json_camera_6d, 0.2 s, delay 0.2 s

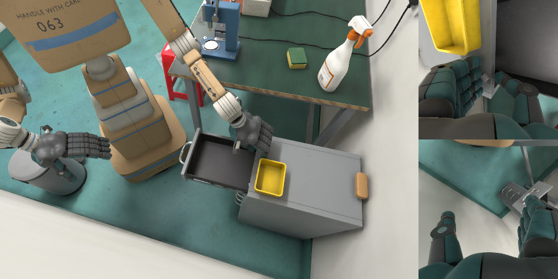R -460 88 825, 52 42 75, 75 -64 -16, 156, tips 0 -96 181, 43 93 184, 14 93 184, -14 93 184, -43 93 184. L 201 30 903, 53 53 66, -80 5 60, 28, tips 0 29 181, 43 -25 183, 14 -25 183, -14 -25 183, -43 -25 183. Camera 1448, -5 -47 -88
{"right": {"position": [-0.460, 0.088, 0.825], "rotation": [-0.413, -0.646, 0.642, 0.751, -0.640, -0.161], "gripper": 0.156, "thumb": [0.000, -0.096, 0.181], "index": [0.043, 0.093, 0.184], "middle": [0.014, 0.093, 0.184], "ring": [-0.014, 0.093, 0.184], "little": [-0.043, 0.093, 0.184]}, "left": {"position": [0.201, 0.030, 0.903], "rotation": [-0.281, 0.849, -0.447, -0.798, 0.052, 0.600], "gripper": 0.028, "thumb": [0.000, 0.029, 0.181], "index": [0.043, -0.025, 0.183], "middle": [0.014, -0.025, 0.183], "ring": [-0.014, -0.025, 0.183], "little": [-0.043, -0.025, 0.183]}}

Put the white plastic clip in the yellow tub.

{"right": {"position": [-0.460, 0.088, 0.825], "rotation": [-0.413, -0.646, 0.642, 0.751, -0.640, -0.161], "gripper": 0.156, "thumb": [0.000, -0.096, 0.181], "index": [0.043, 0.093, 0.184], "middle": [0.014, 0.093, 0.184], "ring": [-0.014, 0.093, 0.184], "little": [-0.043, 0.093, 0.184]}, "left": {"position": [0.199, 0.029, 0.904], "rotation": [-0.281, 0.848, -0.449, -0.800, 0.051, 0.598], "gripper": 0.026, "thumb": [0.000, 0.026, 0.180], "index": [0.043, -0.024, 0.183], "middle": [0.014, -0.024, 0.183], "ring": [-0.014, -0.024, 0.183], "little": [-0.043, -0.025, 0.184]}}
